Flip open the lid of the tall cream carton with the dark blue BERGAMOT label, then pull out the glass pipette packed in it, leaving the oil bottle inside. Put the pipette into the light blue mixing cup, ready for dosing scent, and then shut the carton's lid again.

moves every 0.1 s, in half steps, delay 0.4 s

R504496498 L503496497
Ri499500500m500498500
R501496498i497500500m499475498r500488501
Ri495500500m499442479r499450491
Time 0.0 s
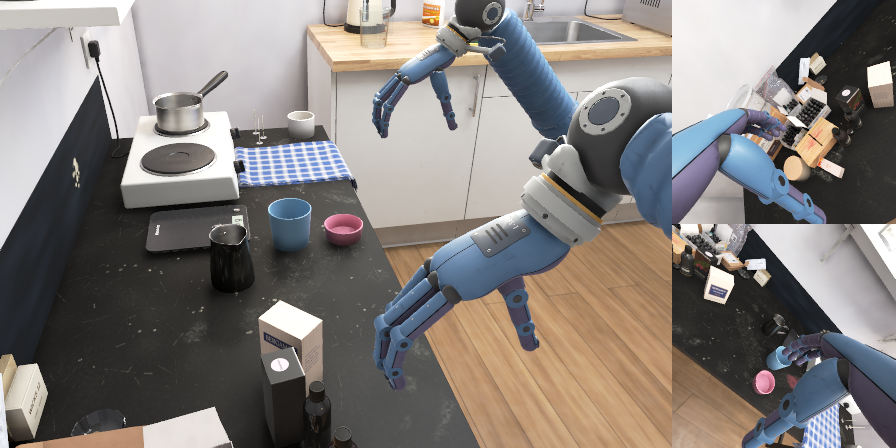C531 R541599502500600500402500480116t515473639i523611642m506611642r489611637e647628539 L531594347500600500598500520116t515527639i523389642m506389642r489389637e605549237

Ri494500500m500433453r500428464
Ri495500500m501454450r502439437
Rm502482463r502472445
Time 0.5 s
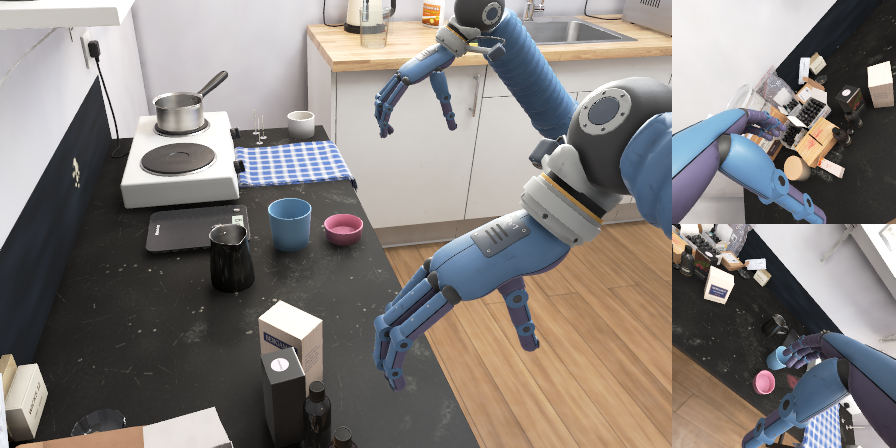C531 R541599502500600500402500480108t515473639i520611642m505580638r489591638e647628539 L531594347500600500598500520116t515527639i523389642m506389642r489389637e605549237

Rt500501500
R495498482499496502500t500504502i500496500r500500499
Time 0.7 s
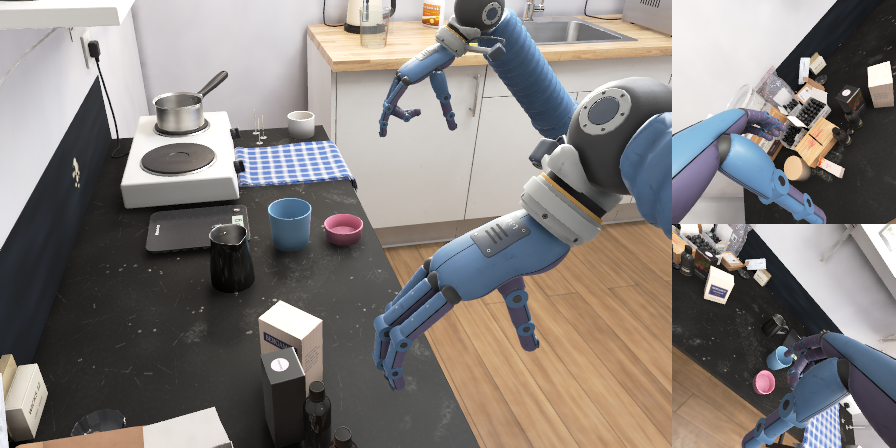C531 R541599502500600500402500480087t515473639i516611642m505539599r490537600e647628539 L531594347500600500598500520116t515527639i523389642m506389642r489389637e605549237

R480500456499490504500t500507503i500493500
R466504433496484507500t500510502i500490500
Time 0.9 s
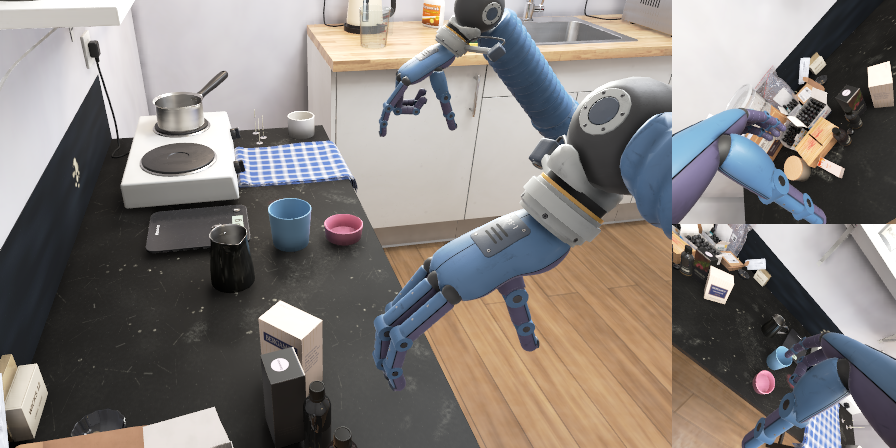C531 R541599502500600500402500480085t515473639i515611642m507535584r491531573e647628539 L531594347500600500598500520116t515527639i523389642m506389642r489389637e605549237

R458506418495482509500t500510501i500490500
R458508420493482508500t500508502i500489500
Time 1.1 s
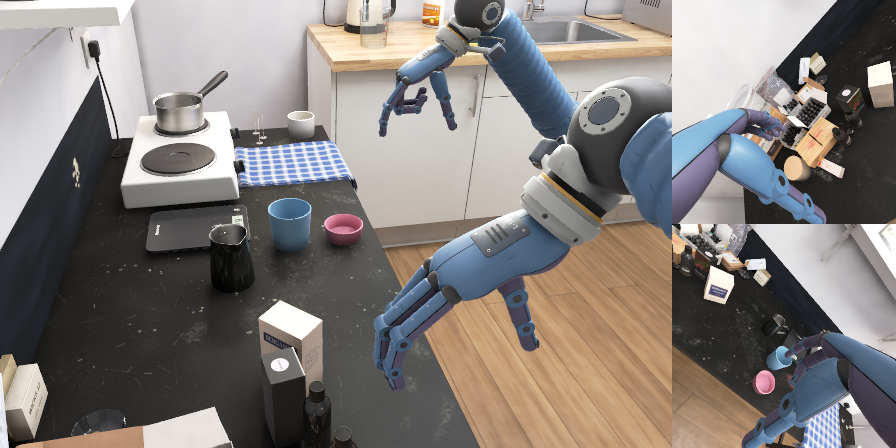C531 R541599502500600500402500480085t515473639i515611642m506534581r491531571e647628539 L531594347500600500598500520116t515527639i523389642m506389642r489389637e605549237

R466504433495484506500t500510500i500489500
R471504442495486506500t500510500i500489500
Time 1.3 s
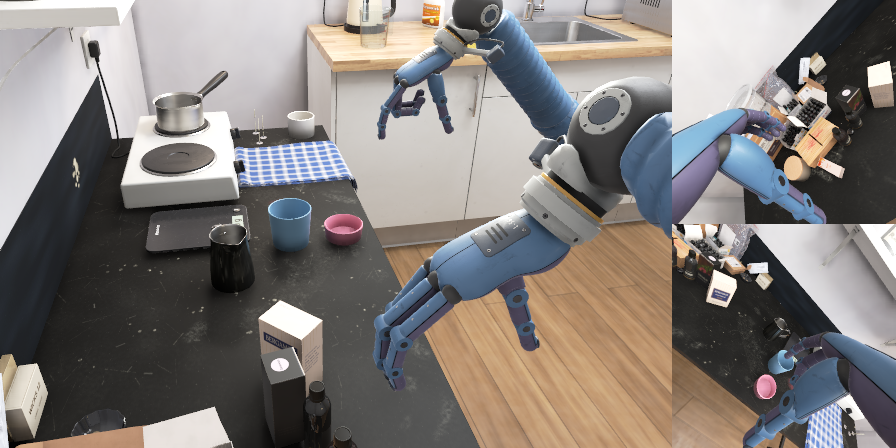C531 R539600497499600500403499477079t515477640i515607642m506534581r491531571e647626540 L531594347500600500598500520116t515527639i523389642m506389642r489389637e605549237

R474504448496488507500t500504499i500495500e506434508
R477504453495490506500i500496500e490476499
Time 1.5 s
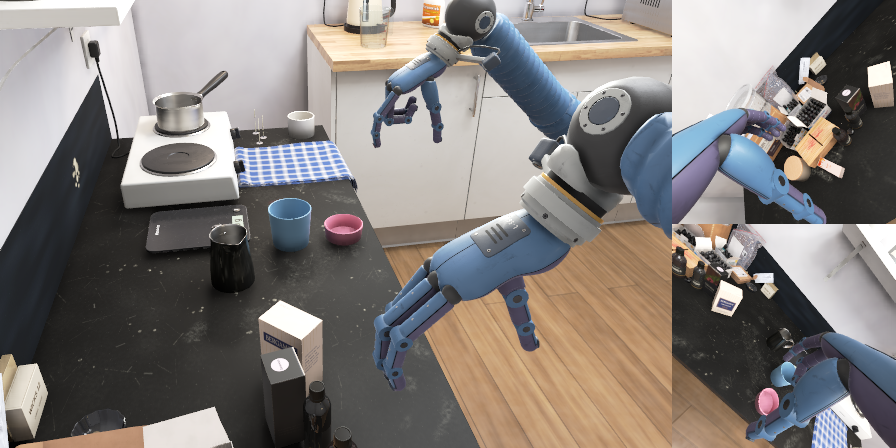C531 R534601489496600498405496470068t515484642i515600642m506534581r491531571e646621540 L531594347500600500598500520116t515527639i523389642m506389642r489389637e605549237

R480500459495492506500e459532483
R478506459496490505500t500504498e449562476
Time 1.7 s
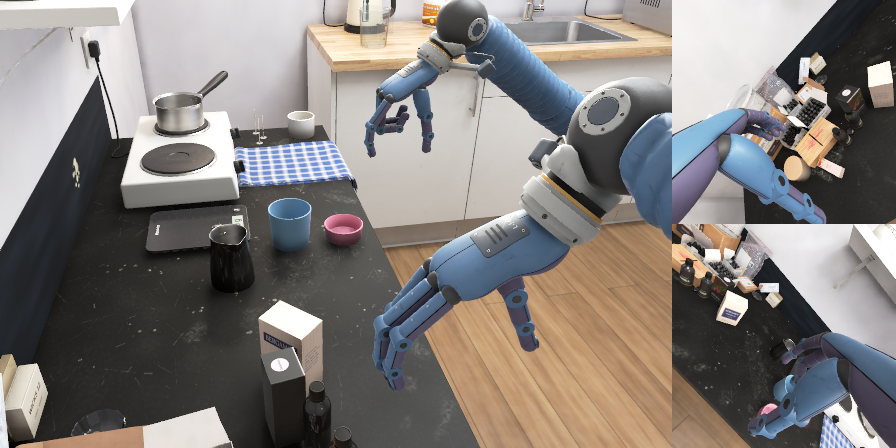C531 R530602482495600496407494465060t515489643i515593642m506534581r491531571e646614541 L531594347500600500598500520116t515527639i523389642m506389642r489389637e605549237

R479504460499490504500
R477502453498490506500t500503500
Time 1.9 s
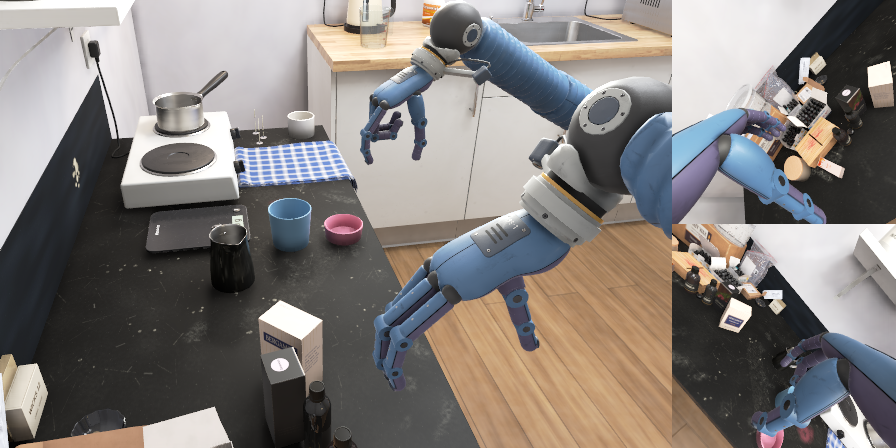C531 R526603476493600495408492461053t515493644i515587642m506534581r491531571e646607542 L531594347500600500598500520116t515527639i523389642m506389642r489389637e605549237

R466506433495486506500i500497500
R455512415493480508500t500508502i500490499m500500498r500501498 L504496498
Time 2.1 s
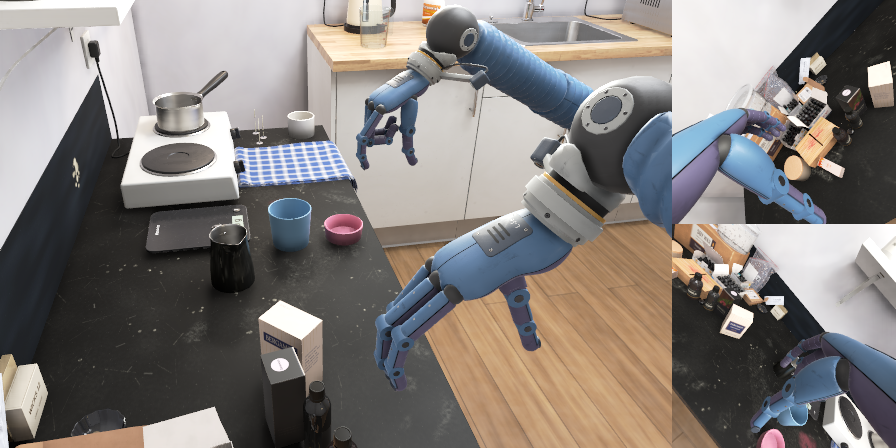C531 R524603472492599493410489458053t515492642i515586642m506534581r491531571e643609541 L532594347500600500598500520116t515527639i523389642m506389642r489389637e605549237

R450516408495478509500t500501500i500499500m501500500r500501500
R450518411495480509500i500504500r500500501
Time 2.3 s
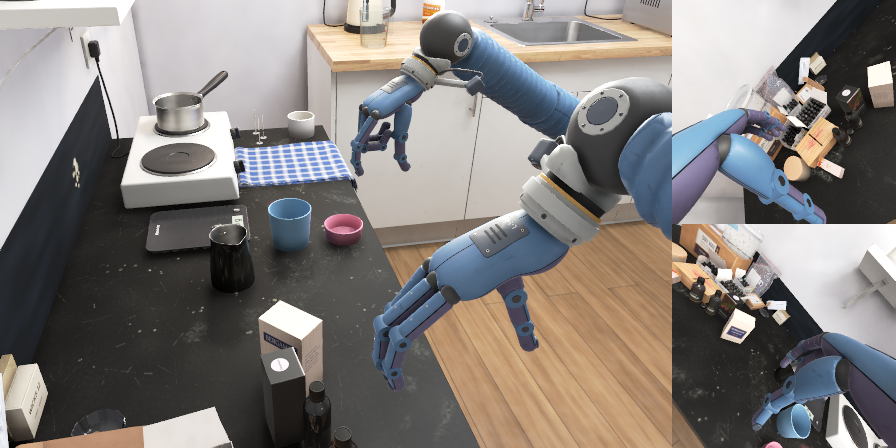C531 R521604468491599492412488455051t515494642i515585642m506534581r491531571e638615538 L531594347500600500598500520116t515527639i523389642m506389642r489389637e605548237

R452518412495480509500m500500501 L504496498
R453520411494478510500
